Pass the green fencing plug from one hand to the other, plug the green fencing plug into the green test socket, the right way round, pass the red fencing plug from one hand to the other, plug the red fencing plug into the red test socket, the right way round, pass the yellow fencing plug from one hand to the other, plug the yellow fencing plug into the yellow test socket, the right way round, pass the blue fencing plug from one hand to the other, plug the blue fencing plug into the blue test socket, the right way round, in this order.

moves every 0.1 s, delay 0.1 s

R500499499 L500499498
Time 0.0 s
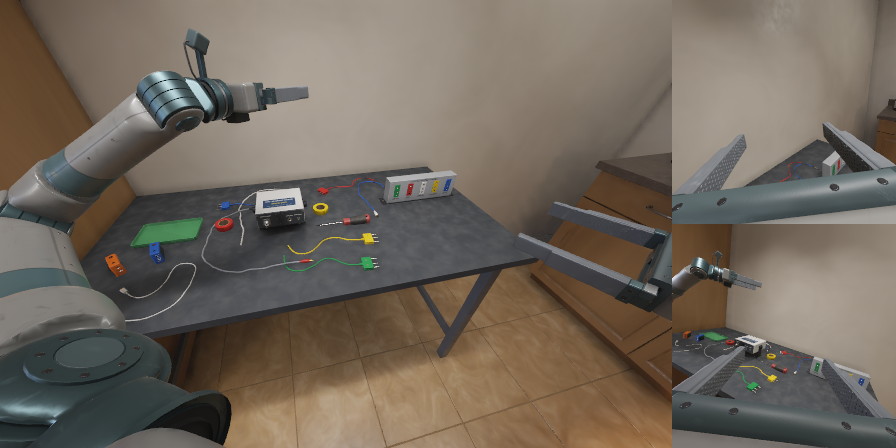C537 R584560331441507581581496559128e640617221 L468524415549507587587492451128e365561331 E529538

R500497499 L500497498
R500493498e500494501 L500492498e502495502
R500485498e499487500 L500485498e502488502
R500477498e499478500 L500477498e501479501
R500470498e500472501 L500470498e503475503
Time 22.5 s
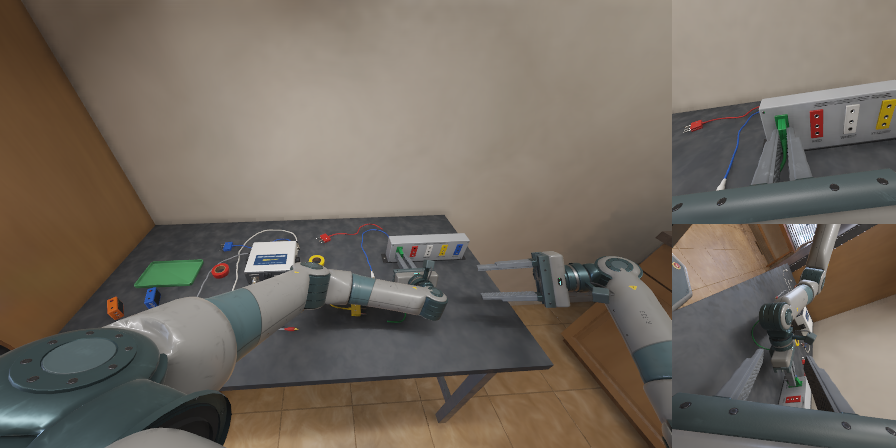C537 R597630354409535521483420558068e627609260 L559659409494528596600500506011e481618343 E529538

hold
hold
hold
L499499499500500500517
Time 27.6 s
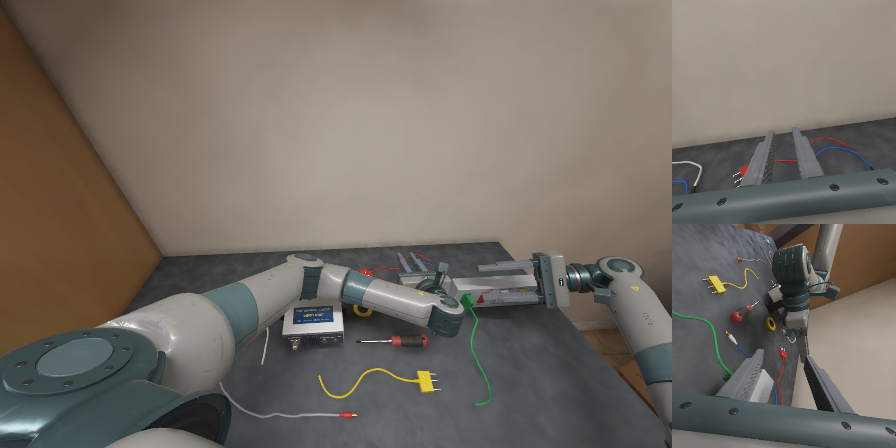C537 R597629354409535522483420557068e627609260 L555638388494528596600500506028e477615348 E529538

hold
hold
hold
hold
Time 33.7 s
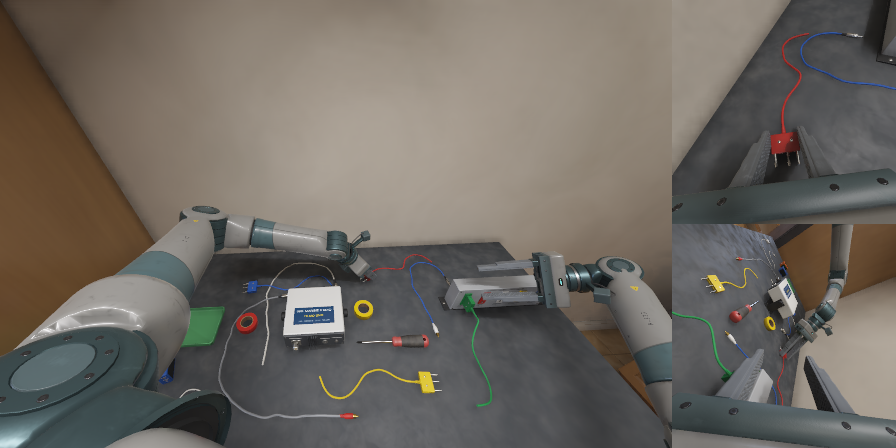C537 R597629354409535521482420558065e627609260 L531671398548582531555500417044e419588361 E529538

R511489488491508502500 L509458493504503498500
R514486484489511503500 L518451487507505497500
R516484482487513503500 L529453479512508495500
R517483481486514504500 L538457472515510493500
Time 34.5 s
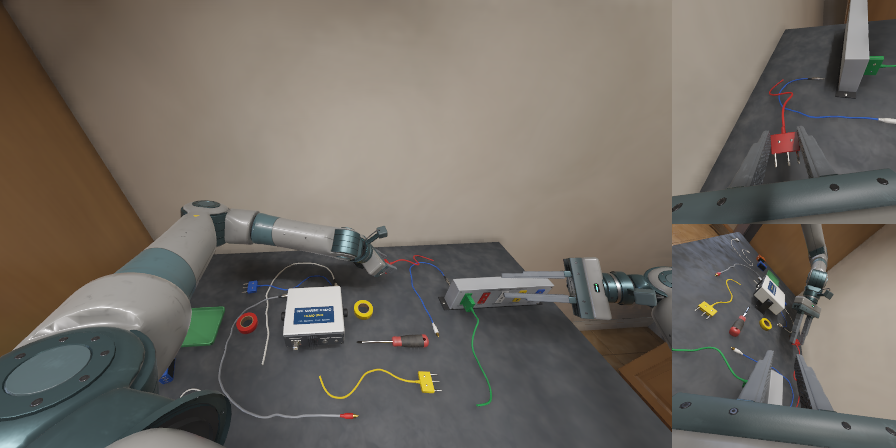C537 R607621345414538535505439579036e638610241 L548646386562568541542516410044e424587363 E529538

R516485482485514504500 L545467465519512491500
R516485482486514503500 L545469465519512491500
R515485483486514503500 L545470465518513491500
R515485483486514503500 L544472465518513491500
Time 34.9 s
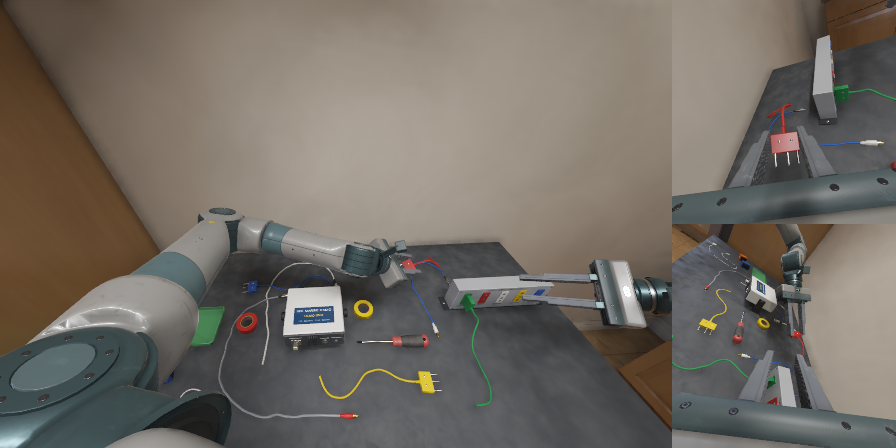C537 R612616339419541542521453586036e642608231 L563636375573552544531532410044e432592363 E529538

R514486483486514503500 L544474464518513491500
R514487483486515503500 L544475463518512491500
R514488482486515503500 L544477463518512491500
R514488482486515503500 L544478462518512491500
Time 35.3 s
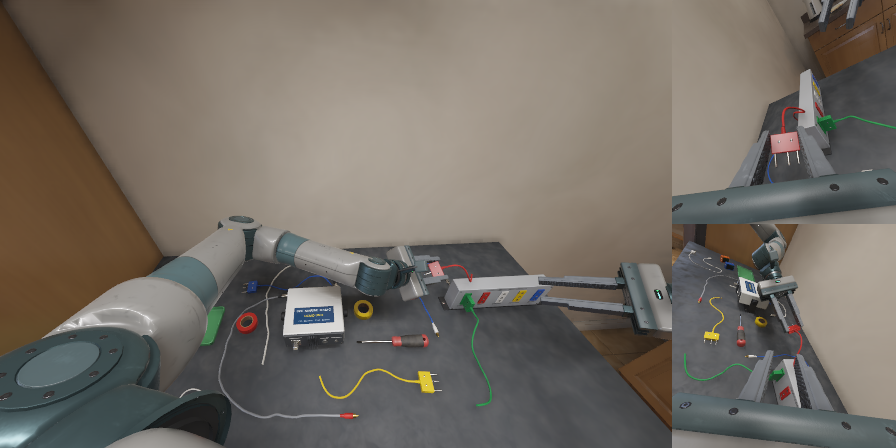C537 R617612334425546548537469588036e647604221 L578627363584535542522547415044e443598361 E529538

R514488482486515503500 L543479462519512491500
R513488483486515503500 L543480462519512491500
R513489482486515502500 L542482462518512491500
R513490482486515502500 L542483462518513491500
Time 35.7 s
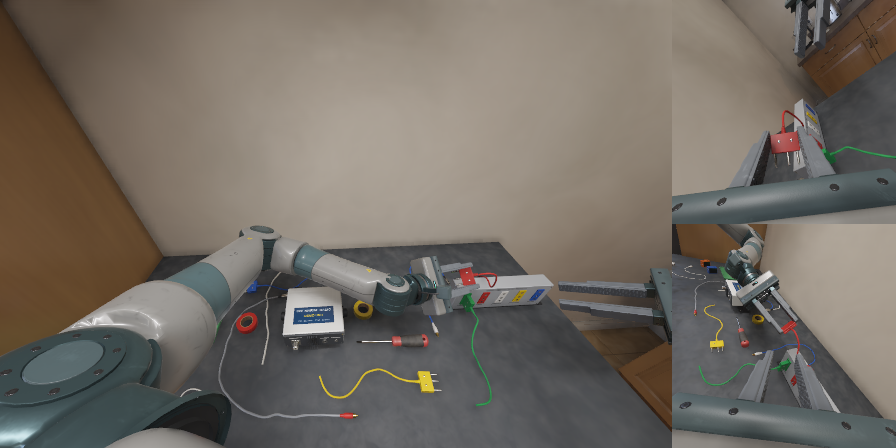C537 R622609329431551552551483584036e650600215 L591621353591520536517561423044e451603359 E529538

R513490481487516502500 L542484462518513491500
R512490481487516502500 L542485462518513492500
R512490481487516502500 L542486461518512492500
R512490481487516502500 L541486461518512492500
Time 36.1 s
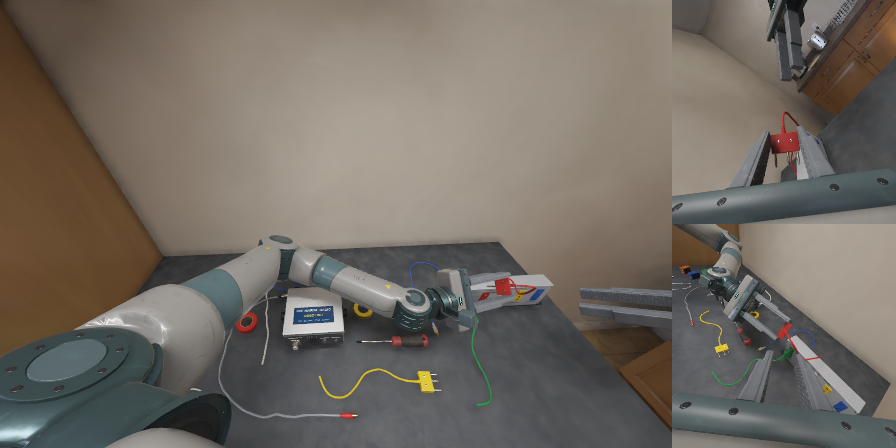C537 R627606323440558555566497575036e653594206 L606616340597505525514574434044e462608356 E529538

R512491482488515502500 L539488462518512492500
R511492482488514502500 L536489464517511492500
R508494485490511502500 L530491470514509493500
R506495488492509501500 L523493476511507495500
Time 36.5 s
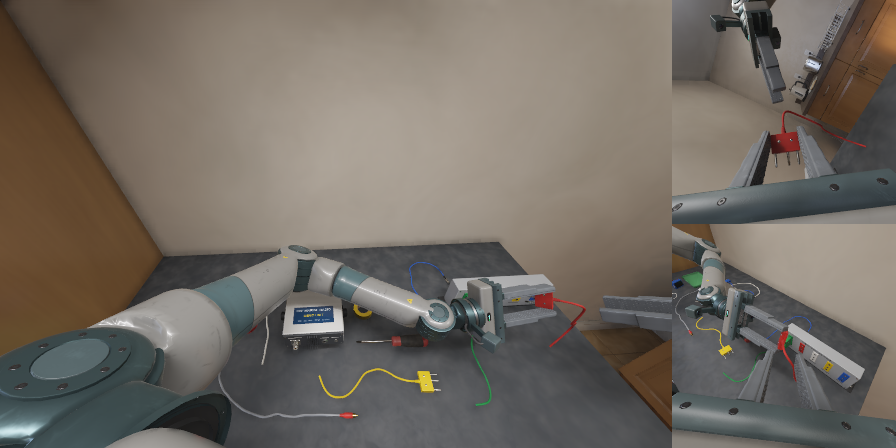C537 R631603317449565556579510560036e655586199 L621612326599490510513586451044e476613349 E529538

R503496493 L514495485506505497500
hold
R499498499
hold
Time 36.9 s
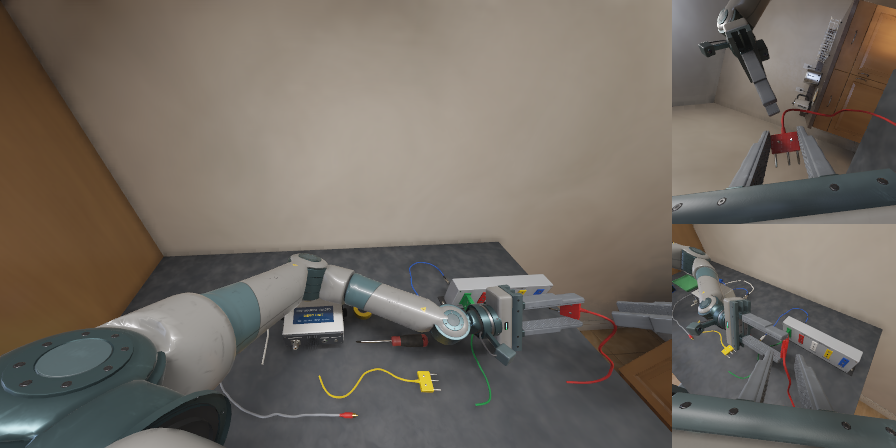C537 R633602314452568556583514555036e655584197 L626611321599487504514589456044e479614347 E529538

L498498500
hold
hold
hold
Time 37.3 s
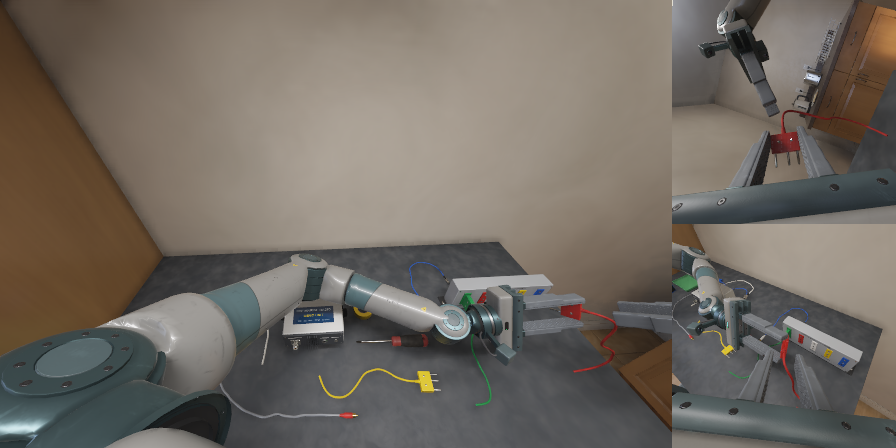C537 R633602314452568556583514555036e655584197 L626611321599487503514589456044e479614347 E529538

L497498501
hold
hold
hold
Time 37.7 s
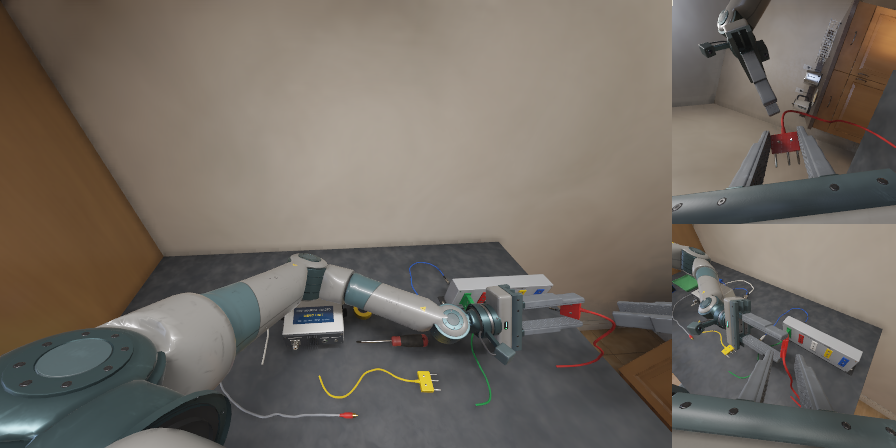C537 R633602314452568556583514555036e655584197 L626611322599487503514589456044e479614348 E529538

L498498499
hold
hold
hold
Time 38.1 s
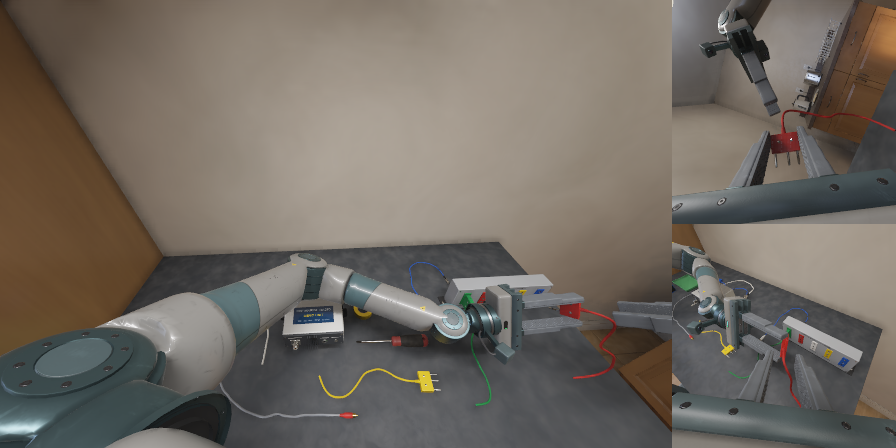C537 R633602314452568556583514555036e655584197 L626611322599487503514589456044e479614348 E529538

hold
hold
hold
hold
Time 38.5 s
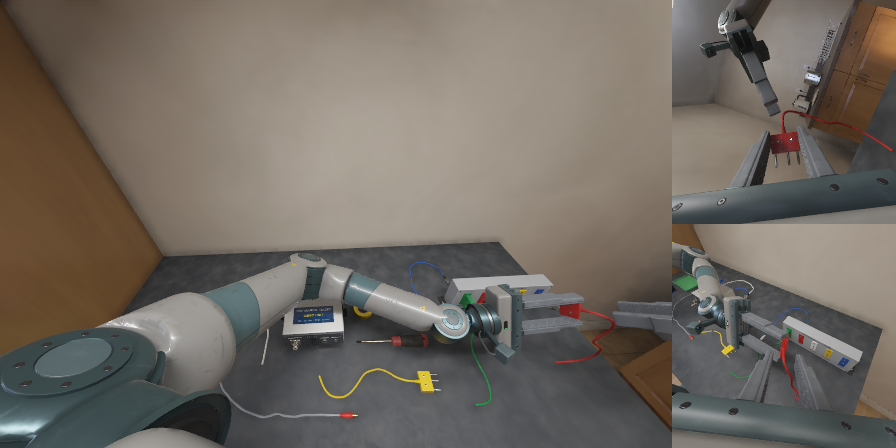C537 R633602314452568556583514555036e655584197 L626611322599487503514589456044e479614348 E529538

hold
hold
hold
hold
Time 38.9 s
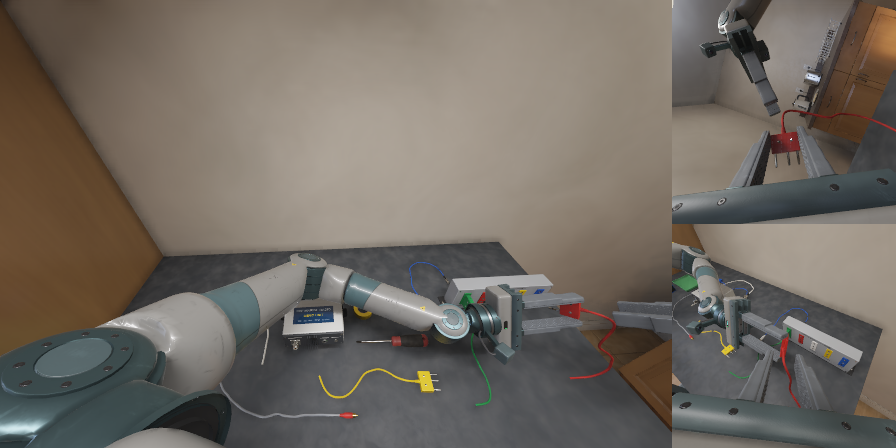C537 R633602314452568556583514555036e655584197 L626611322599487503514589456044e479614348 E529538

hold
hold
hold
hold
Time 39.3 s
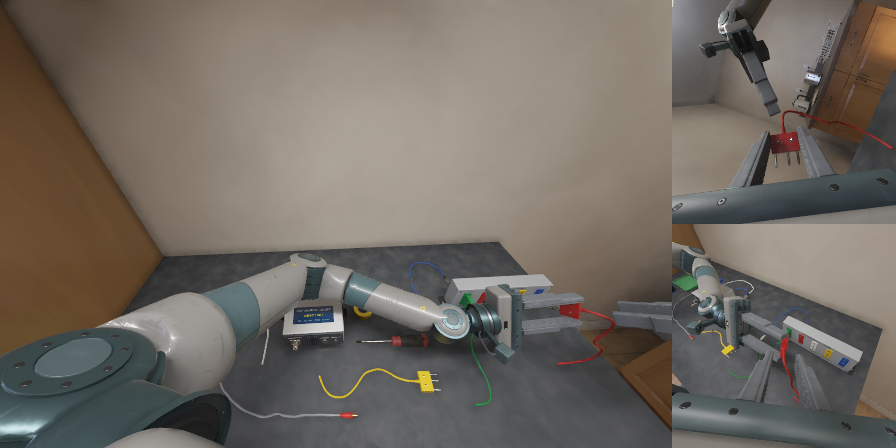C537 R633602314452568556583514555036e655584197 L626611322599487503514589456044e479614348 E529538

hold
hold
hold
hold
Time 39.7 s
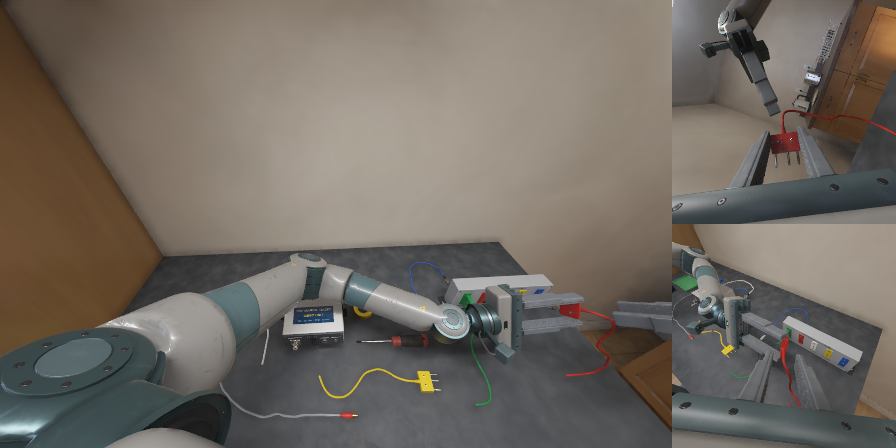C537 R633602314452568556583514555036e655584197 L626611322599487503514589456044e479614348 E529538

hold
hold
hold
hold
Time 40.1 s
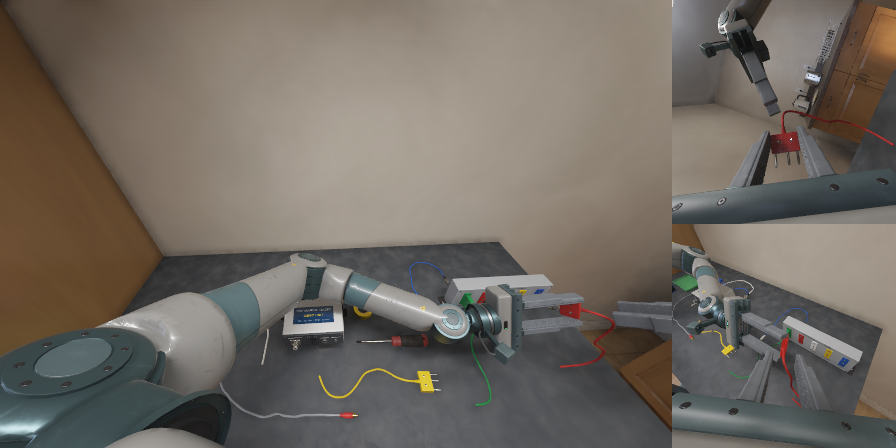C537 R633602314452568556583514555036e655584197 L626611322599487503514589456044e479614348 E529538

hold
hold
hold
hold
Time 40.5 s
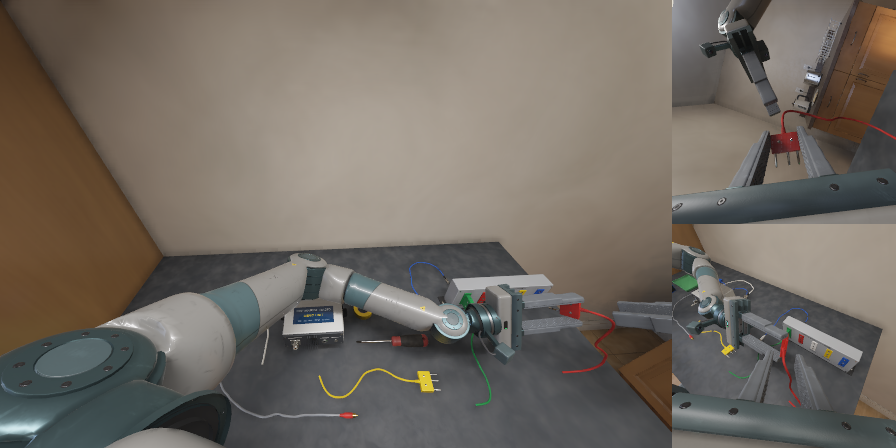C537 R633602314452568556583514555036e655584197 L626611322599487503514589456044e479614348 E529538

hold
hold
hold
hold
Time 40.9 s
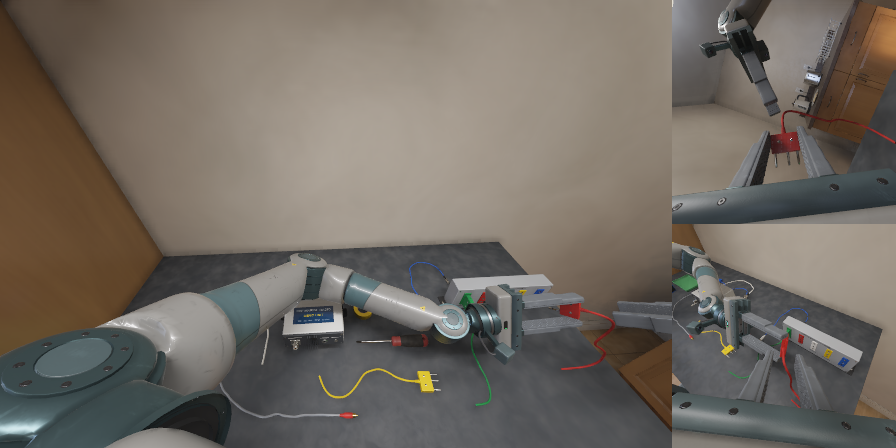C537 R633602314452568556583514555036e655584197 L626611322599487503514589456044e479614348 E529538

hold
hold
R494504504
R490510509500500501500
R485516514
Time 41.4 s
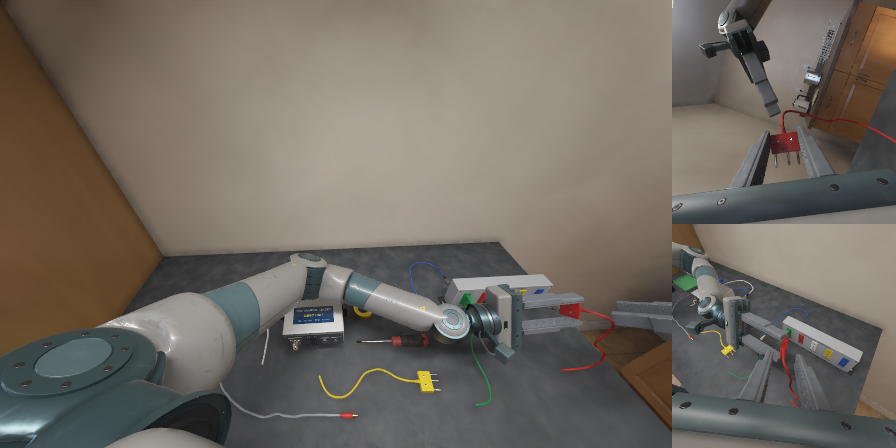C537 R632603316452568556583514555036e655585198 L626611322599487503514589456044e479614348 E529538

R484518517
R484519517500501500500
R484519517
R486517515
